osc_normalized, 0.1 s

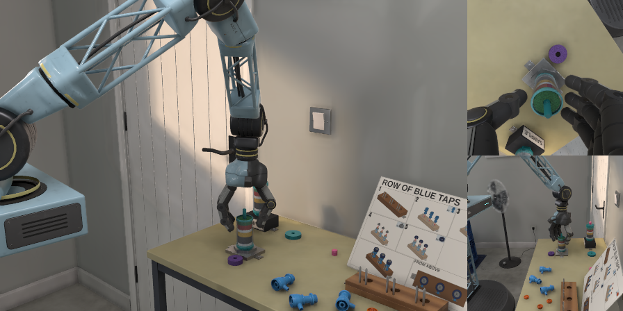R 692 43 827, -3 2 -100, -76 65 4, 62, tips 0 -43 175, 30 41 178, 0 42 178, -30 41 178. Camera -224 -1079 1387, 60 76 -25, 78 -62 -2

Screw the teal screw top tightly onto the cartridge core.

[0.001, 0.000, 0.043, 0.000, 0.000, 0.014, 0.16, 0.000, -0.009, 0.000, 0.000, 0.012, 0.000, 0.000, 0.010, 0.000, 0.000, 0.010, 0.000]
